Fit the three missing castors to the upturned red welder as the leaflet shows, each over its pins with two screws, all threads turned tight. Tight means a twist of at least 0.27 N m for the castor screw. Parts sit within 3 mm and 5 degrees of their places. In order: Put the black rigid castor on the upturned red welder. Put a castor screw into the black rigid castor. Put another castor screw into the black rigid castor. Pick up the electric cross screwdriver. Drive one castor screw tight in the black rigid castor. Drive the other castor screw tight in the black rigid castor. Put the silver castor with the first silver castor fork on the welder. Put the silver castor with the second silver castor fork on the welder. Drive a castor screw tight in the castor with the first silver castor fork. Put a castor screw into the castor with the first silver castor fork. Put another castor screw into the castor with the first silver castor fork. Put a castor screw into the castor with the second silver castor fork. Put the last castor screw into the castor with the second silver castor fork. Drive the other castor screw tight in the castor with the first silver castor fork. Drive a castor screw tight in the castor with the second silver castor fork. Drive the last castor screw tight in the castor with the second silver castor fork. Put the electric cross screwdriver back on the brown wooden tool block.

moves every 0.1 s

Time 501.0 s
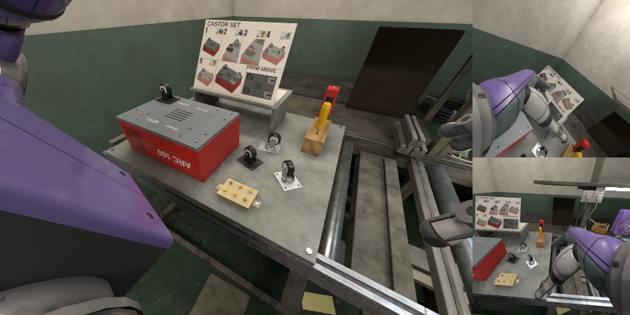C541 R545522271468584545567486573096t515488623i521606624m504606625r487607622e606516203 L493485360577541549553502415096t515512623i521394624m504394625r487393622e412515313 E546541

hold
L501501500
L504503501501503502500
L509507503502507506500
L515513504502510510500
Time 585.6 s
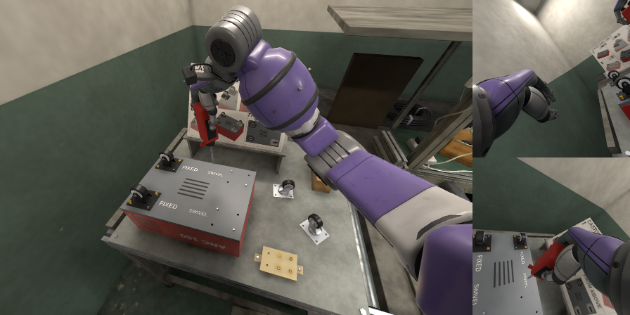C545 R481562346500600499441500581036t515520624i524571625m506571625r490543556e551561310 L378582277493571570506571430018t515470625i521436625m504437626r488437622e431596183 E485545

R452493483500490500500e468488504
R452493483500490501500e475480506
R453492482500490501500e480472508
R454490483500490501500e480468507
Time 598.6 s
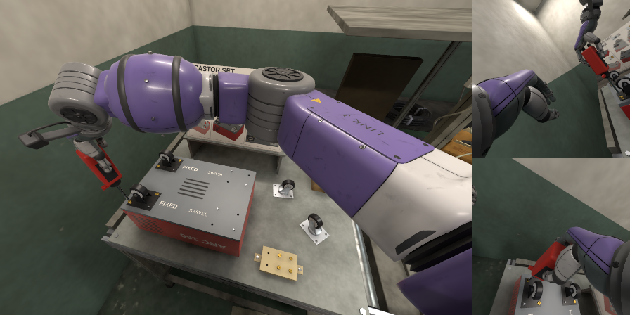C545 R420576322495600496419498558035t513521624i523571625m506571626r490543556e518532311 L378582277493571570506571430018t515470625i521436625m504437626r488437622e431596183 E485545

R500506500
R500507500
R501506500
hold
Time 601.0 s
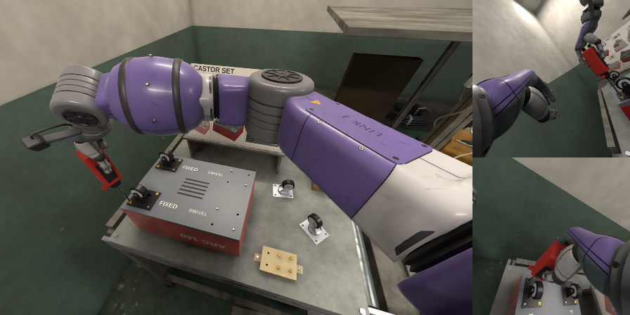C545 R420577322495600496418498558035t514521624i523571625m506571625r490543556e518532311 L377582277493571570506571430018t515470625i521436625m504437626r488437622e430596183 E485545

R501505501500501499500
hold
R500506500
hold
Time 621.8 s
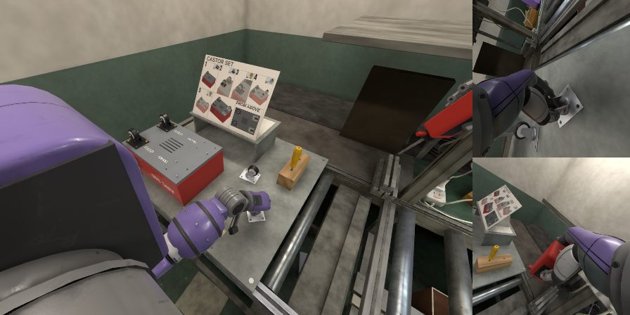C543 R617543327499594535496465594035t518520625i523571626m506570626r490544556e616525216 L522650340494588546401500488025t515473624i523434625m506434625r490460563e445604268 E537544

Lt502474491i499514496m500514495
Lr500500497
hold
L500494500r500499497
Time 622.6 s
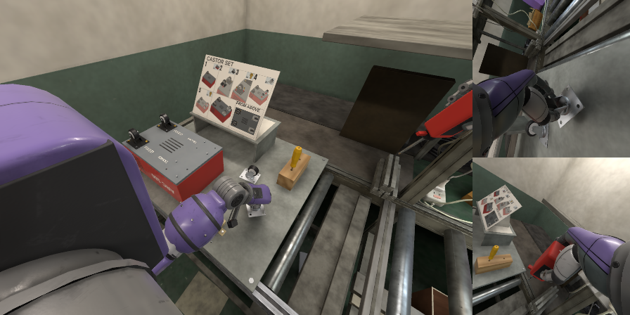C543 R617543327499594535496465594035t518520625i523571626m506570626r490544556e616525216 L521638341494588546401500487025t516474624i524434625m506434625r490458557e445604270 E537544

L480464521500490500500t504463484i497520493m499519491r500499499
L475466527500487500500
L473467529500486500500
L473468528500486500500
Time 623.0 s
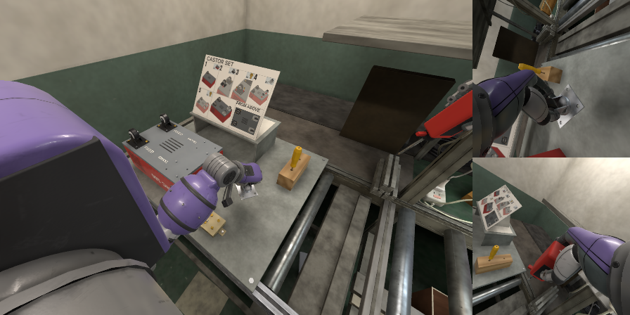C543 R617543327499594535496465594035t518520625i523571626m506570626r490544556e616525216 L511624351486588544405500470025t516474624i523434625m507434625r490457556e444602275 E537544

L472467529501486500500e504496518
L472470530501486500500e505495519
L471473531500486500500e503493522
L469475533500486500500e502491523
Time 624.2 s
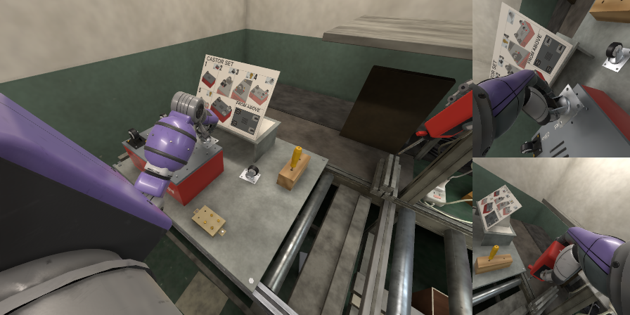C543 R617543327499594535496465594035t518520625i523571626m506570626r490544556e616525216 L471601392464588529438500422025t516474624i523434625m507434625r490457556e446591300 E537544

L495518504
L500515500
hold
Lt503463485
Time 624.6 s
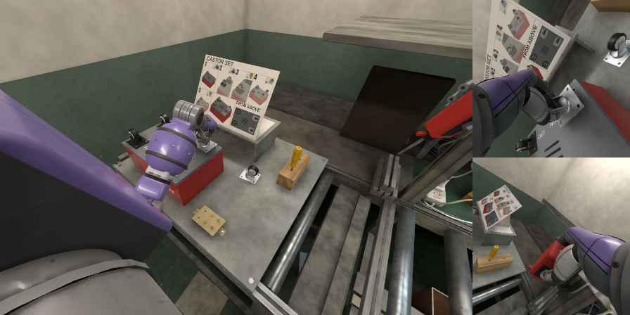C543 R617543327499594535496465594035t518520625i523571626m506570626r490544556e616525216 L469607393463588529439500421025t516474624i523434625m507434625r490457556e446592299 E537544

hold
L500500500
hold
hold
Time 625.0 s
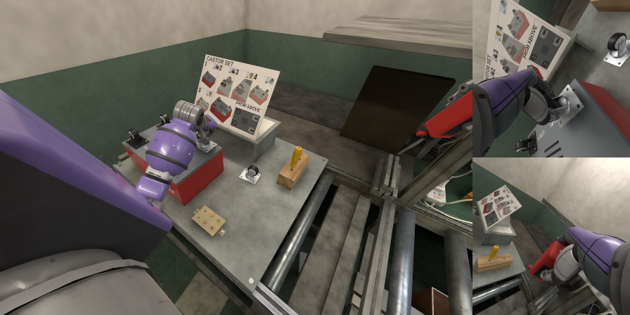C543 R617543327499594535496465594035t518520625i523571626m506570626r490544556e616525216 L470607393463588529439500421025t516474624i523434625m507434625r490457556e446592299 E537544

L500499499
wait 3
L500500500499500499500
L500502501498501499500
L500504502498502499500
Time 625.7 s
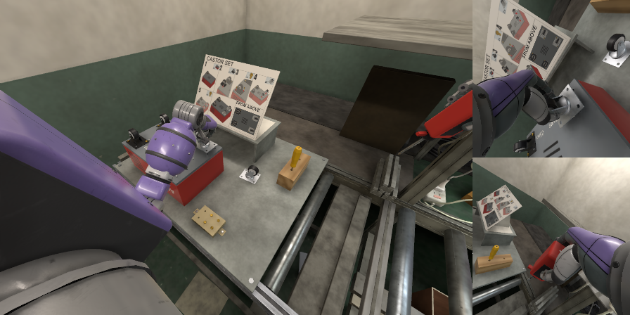C543 R617543327499594535496465594035t518520625i523571626m506570626r490544556e616525216 L470608394464589528439500421025t516474624i523434625m507434625r490457556e446592299 E537544

L500504502498501499500t502463484i499520493m499519492
L500504501
L500504500499501500500
L500505499
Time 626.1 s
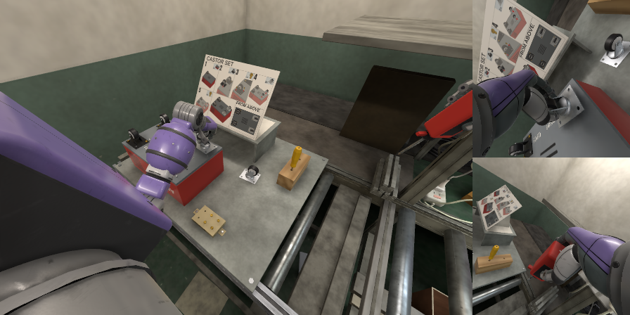C543 R617543327499594535496465594035t518520625i523571626m506570626r490544556e616525216 L470610394465590526437498422025t514473624i525435625m507433626r490457556e446591300 E537544

L500505499i496518493m498520491
L500506499
L500499500500500500500
Lt506463484m499519492
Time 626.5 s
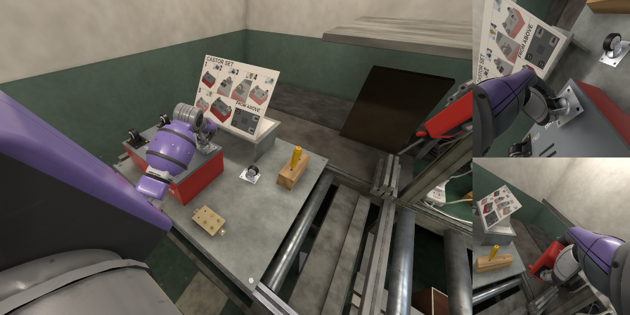C543 R617543327499594535496465594035t518520625i523571626m506570626r490544556e616525216 L470611394465590527437499422025t513474624i524435625m506434625r490457556e446592299 E537544

Rt501540485
hold
hold
hold
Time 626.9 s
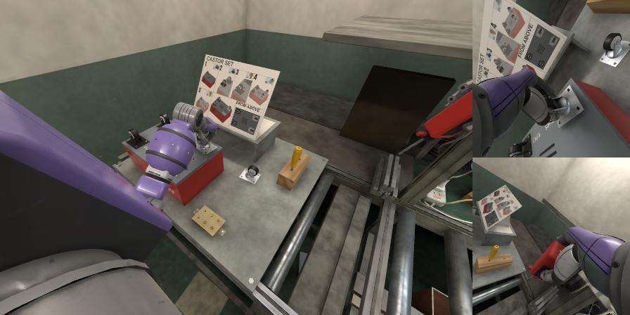C543 R617543327499594535496465594035t517520624i523571626m506570626r490544556e616525216 L470611394465590527437499422025t514474624i524435625m507434625r490457556e446592299 E537544

hold
L500500500500498500500
L500501501500497500500
L499501500500497500500
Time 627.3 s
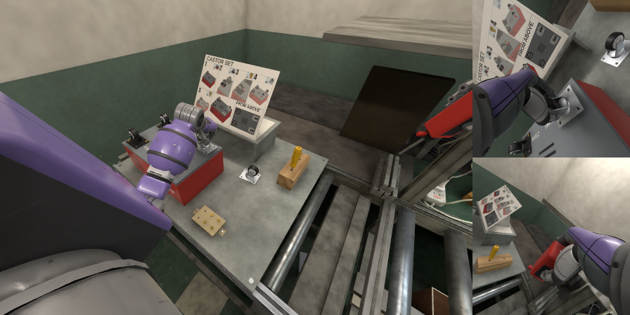C543 R617543327499594535496465594035t517520624i523571626m506570626r490544556e616525216 L470611394464590526439499420025t514474624i524435625m507434625r490457556e446592299 E537544

L499501499500498500500
L499502498500498500500t506463484
L500502498
L501503498
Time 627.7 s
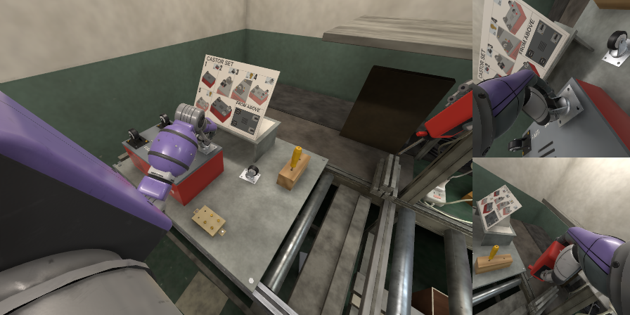C543 R617543327499594535496465594035t517520624i523571626m506570626r490544556e616525216 L469611394463590525441499419025t514474624i524434625m507434625r490457556e447592299 E537544

hold
L501502498499502500500
L502502498
L502502499499503500500
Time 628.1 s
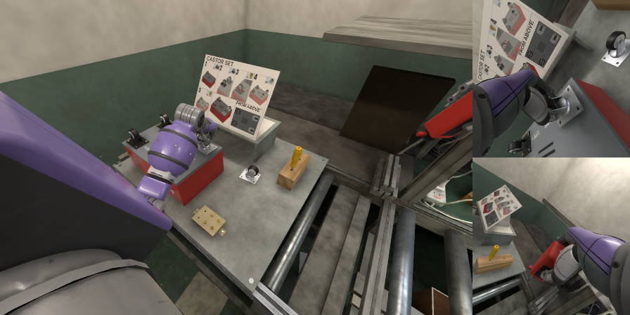C543 R617543327499594535496465594035t517520624i523571626m506570626r490544556e616525216 L470611394464590526440499420025t514474624i524434625m506433625r490457556e447592299 E537544

L501502499499504500500t508463484i497519493m499520491
Rt503540485m499480491 L500501499500504500500
L500501499500504500500
L500502499499503499500
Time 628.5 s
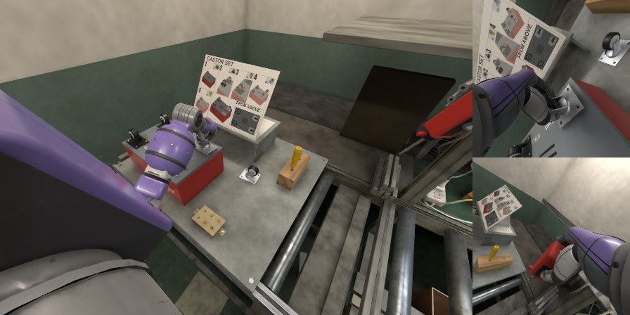C543 R617543327499594535496465594035t518520625i523571626m505570625r490544556e616525216 L470611394465590528436499424025t515474624i524434625m507434625r490457556e445591299 E537544

L500501499499503499500
L500501498500502500500
L500501497500501500500
L501502497
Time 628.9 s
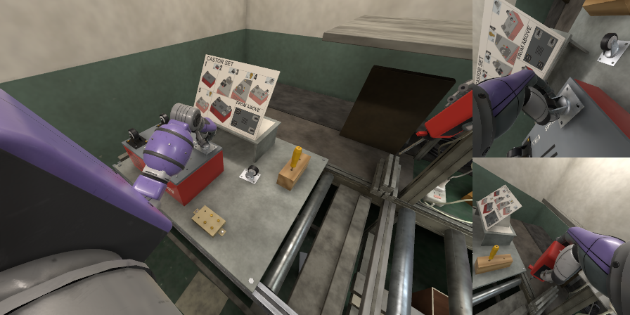C543 R617543327499594535496465594035t518520625i523571626m505570625r490544556e616525216 L469611394466590528434499425025t515474624i524434625m507434625r490457556e444591299 E537544

L502502497
L502502498500499500500
L503502498500498500500
L502501498499497500500
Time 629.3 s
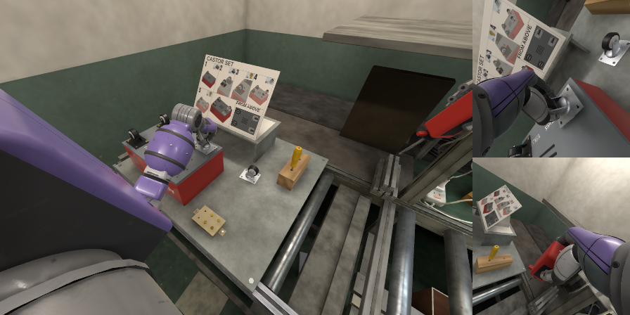C543 R617543327499594535496465594035t518520625i523571626m505570625r490544556e616525216 L470611394465590528436499423025t514474624i524434625m507434625r490457556e445592299 E537544

L501502499499497500500
hold
hold
hold
L501497499
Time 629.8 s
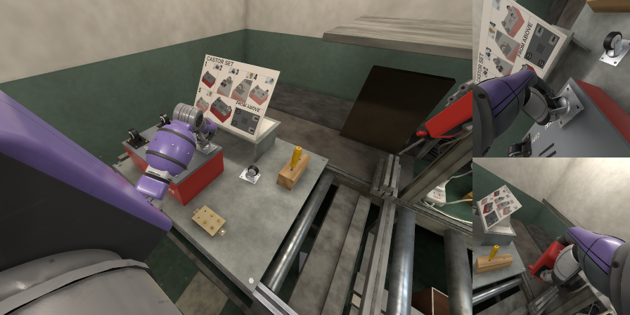C543 R617543327499594535496465594035t518520625i523571626m505570625r490544556e616525216 L469611394465590527437498422025t515474624i524434625m507434625r490457556e446592299 E537544

L501495498
L501493498
L500492499
hold
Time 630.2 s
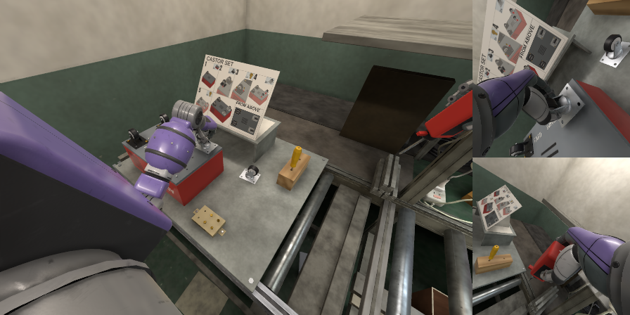C543 R617542327499594535496465594035t518520625i523571626m505570625r490544556e616525216 L470609394465590527437498422025t519474624i524434625m507435625r490457556e445591300 E537544

hold
hold
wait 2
Lt502462484m498517492
hold
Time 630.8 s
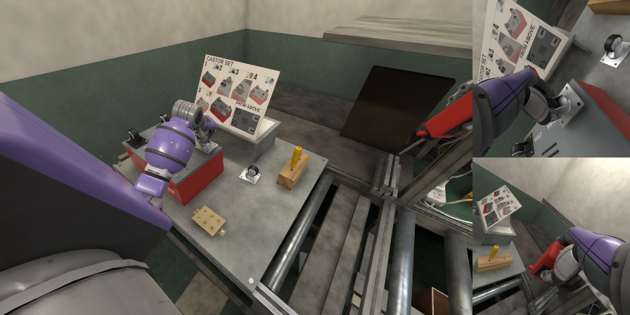C543 R617543327499594535496465594035t518520625i523571626m505570625r490544556e616525216 L470609394465590527437498422025t519474624i524434625m506435625r490457556e445591300 E537544

hold
Rt501540485m501481492 L500500500499501501500
L500501501499503503500t501462484
L500502501499504503500
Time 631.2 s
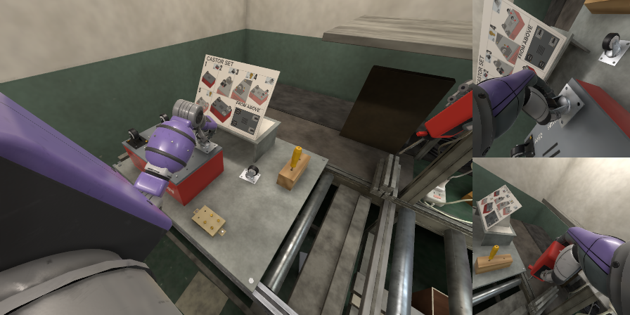C543 R617543327499594535496465594035t517520625i523571626m506570625r490544556e616525216 L470609394463589527435496424025t518474624i523434625m505435625r490457556e445590301 E537544

L500503500
L500503500
L500503500
L500503499
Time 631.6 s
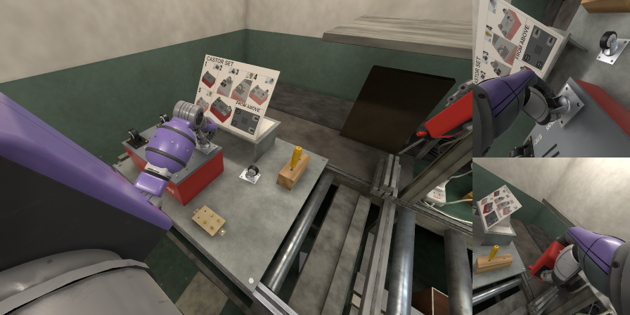C543 R617543327499594535496465594035t517520625i523571626m506570625r490544556e616525216 L470611395463589527434495425025t517474624i523434625m505435625r490457556e445590301 E537544

L500503499t501463484
L500503500
L500503500
L500502499
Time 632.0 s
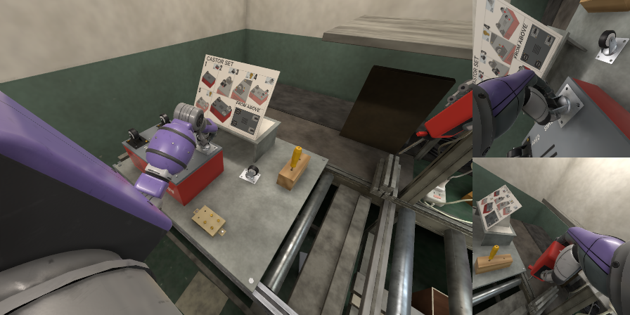C543 R617543327499594535496465594035t517520625i523571626m506570625r490544556e616525216 L470612395463589527434495425025t517474624i523434625m505435625r490457556e445591300 E537544

L500501499
hold
Rt503540485m499480492 Lt500463484m500517493
hold
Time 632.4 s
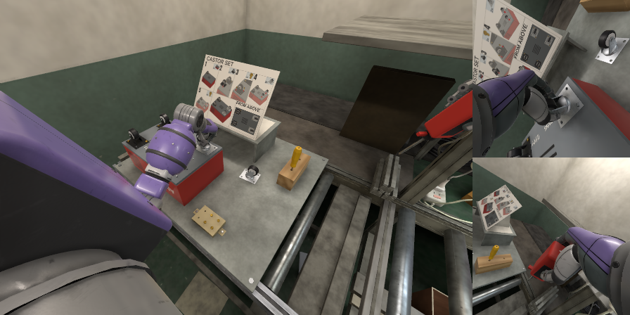C543 R617543327499594535496465594035t517520625i523571626m506570625r490544556e616525216 L470613394463589527434495425025t516474624i523434625m505435625r490457556e445591300 E537544

L500500500500504500500
L500500500500511500500
L500500500499516500500
L499500500499518500500
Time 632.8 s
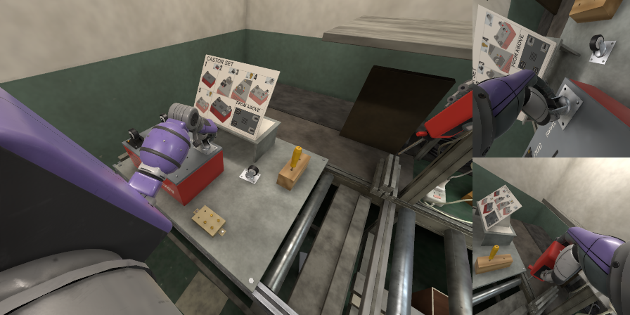C543 R617543327499594535496465594035t517520625i523571626m506570625r490544556e616525216 L470612395468589533422495438025t515474624i523434625m505435625r490457556e441589300 E537544

L499501500500518500500
L499501499500518500500
L499501500500518500500
L499501500499518500500
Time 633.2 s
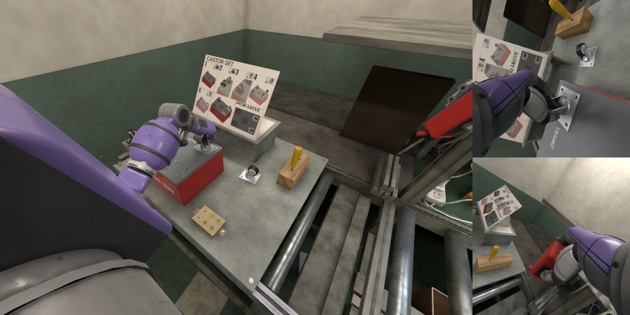C543 R617543327499594535496465594035t517520625i523571626m506570625r490544556e616525216 L470612395479589541408496461025t515474624i523434625m505435625r490457556e435586301 E537544

L500501500499518500500
L500501500500517500500
L500500500500514500500
hold
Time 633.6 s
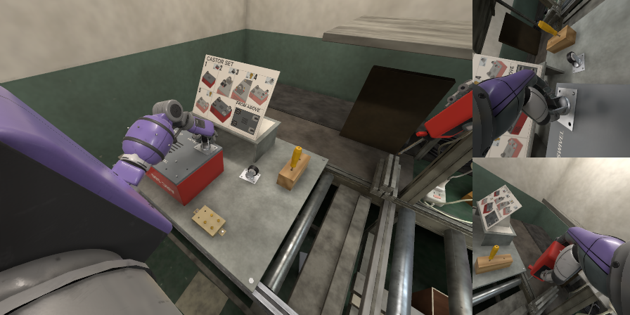C543 R617543327499594535496465594035t517520625i523571626m506570625r490544556e616525216 L471612395488589544402496483025t515474624i523434625m505435625r490457556e433583304 E537544

hold
hold
L500499500500500500500
Rt504540485
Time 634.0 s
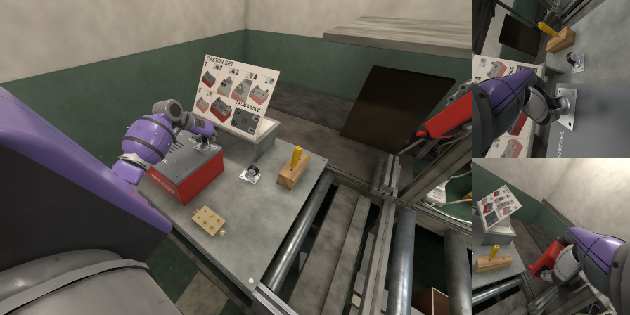C543 R617543327499594535496465594035t517520625i523571626m506570625r490544556e616525216 L471612395489589544402496483025t515474624i523434625m505435625r490457556e432582304 E537544

hold
hold
hold
hold
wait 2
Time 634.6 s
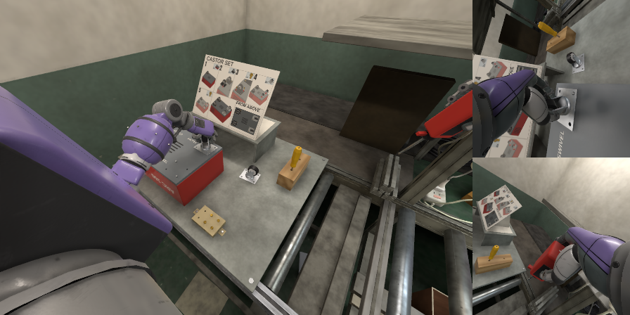C543 R617543327499594535496465594035t518520625i523571626m506570625r490544556e616525216 L471612395489589544402496483025t515474624i523434625m505435626r490457556e432582304 E537544

Lt501473491i499513496m500513495
Lt500492498i500504499m500504499
Lt500501500i500499500m500499500
Lt500501500i500498500m500499500
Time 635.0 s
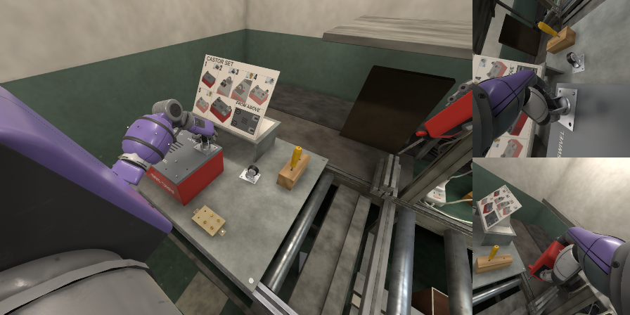C543 R617543327499594535496465594035t518520625i523571626m506570625r490544556e616525216 L471612395489589544402496483028t515476624i524433625m505434626r490457556e432582304 E537544

Lt500501500i500498500m500498500
Lt500501500i500498500m500498500
Lt500505500i500494500m500494500r500501502
Lt500510499i500489500m500489499r500501505
Lt500508500i500491500m501491500r500502507
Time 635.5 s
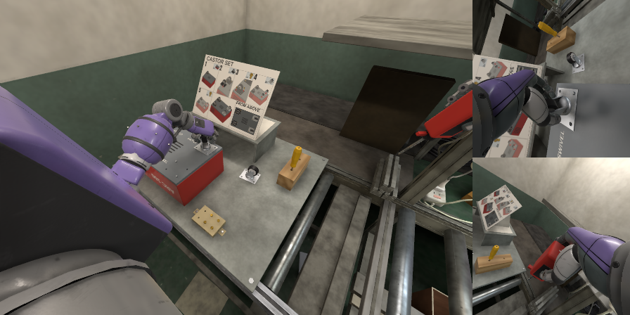C543 R617543327499594535496465594035t518520625i523571626m506570625r490544556e616525216 L471612395488589544402496483041t515482624i524426625m505426626r490458558e432582304 E537544

Lt500504500i500496500m501495500r500502506
Lr500501505
Lt500499500
L500498499r500500502
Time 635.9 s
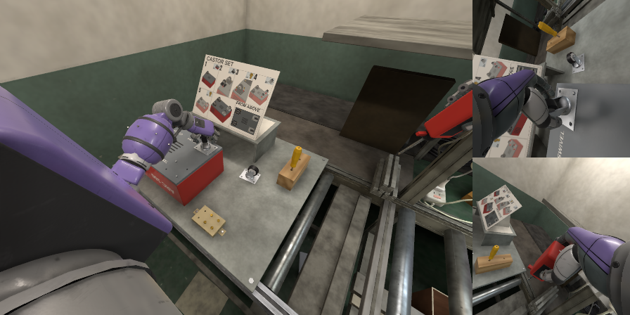C543 R617543327499594535496465594035t518520625i523571626m506570625r490544556e616525216 L471612395488589544402496483049t515486624i524422625m506422626r490460565e432582304 E537544

L501491494
L502481489
L503471485
L508465483500499500500
